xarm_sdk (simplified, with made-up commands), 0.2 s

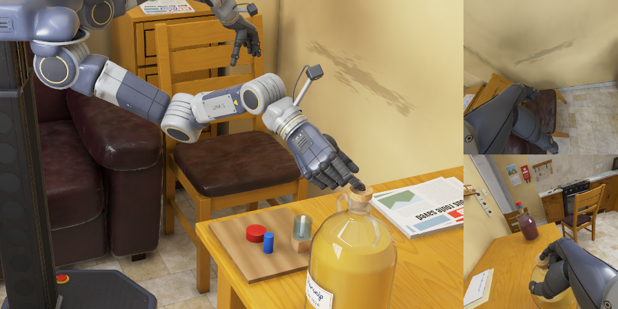R 681 -569 329, 79 -2 -62, -2 -100 1, 33, tips 15 14 124, 15 79 125, 7 43 74, -10 40 66, -21 39 59. L 520 235 271, 3 -5 -100, -63 -77 2, 96, tips 15 12 123, 21 -106 124, 4 -106 125, -13 -107 122, -28 -104 102. Base. Camera 398 -1660 950, 4 88 -47, 100 -3 2
right.set_servo_cartesian([681.1, -569.3, 328.7, 179.5, -51.8, -0.8])
right.set_gripper_position(290)
right.move_thumb(15.2, 13.5, 124.3)
right.move_index(14.9, 79.5, 125.3)
right.move_middle(6.5, 43.2, 73.9)
right.move_ring(-9.7, 40.2, 65.6)
right.move_little(-21.5, 39.4, 59.2)
left.set_servo_cartesian([519.8, 235.1, 271.0, 178.9, -3.0, -39.2])
left.set_gripper_position(850)
left.move_thumb(15.1, 12.0, 123.1)
left.move_index(21.1, -105.7, 124.2)
left.move_middle(4.0, -106.2, 125.3)
left.move_ring(-12.5, -106.9, 121.6)
left.move_little(-28.2, -104.4, 102.2)
base.move(0.0, 0.0, 0.0)

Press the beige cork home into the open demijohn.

right.set_servo_cartesian([680.8, -568.8, 321.2, 179.6, -51.8, -0.8])
right.set_gripper_position(291)
right.move_thumb(15.1, 13.1, 124.3)
right.move_index(14.7, 79.5, 125.3)
right.move_ring(-9.8, 40.1, 65.3)
right.move_little(-20.8, 39.0, 59.4)
left.set_servo_cartesian([519.5, 235.5, 271.0, 179.0, -3.1, -39.2])
base.move(0.1, -0.1, 0.0)
